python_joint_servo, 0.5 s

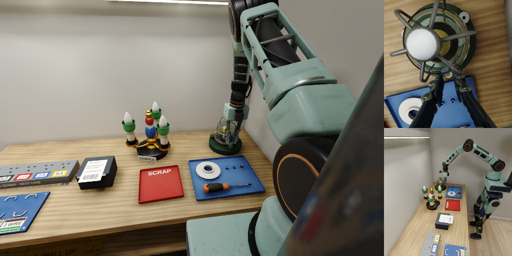R joints -1 58 -19 81 23 45 -28, 601 -114 88, 1 0 -100, 2 -100 0, 22. Torso joints 454. Base. Camera -87 187 580, 85 -13 -51, -14 -99 2
arm.servo_j([-0.017, 1.009, -0.337, 1.416, 0.409, 0.780, -0.482])
arm.gripper.move(0.022)
torso.move(0.454)
base.move(0.000, 0.000, 0.000)

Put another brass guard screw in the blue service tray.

arm.servo_j([-0.011, 1.022, -0.332, 1.408, 0.410, 0.777, -0.487])
